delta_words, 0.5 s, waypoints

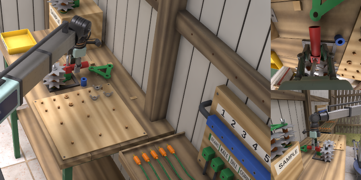R -155 1154 1608, -10 98 16, 47 19 -86, 38. Base. Camera 1184, 6 62 79, 100 -10 0

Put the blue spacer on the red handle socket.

R right 5 up 24 near 5 tipnear 1 tipright 1 close 1 B500500500
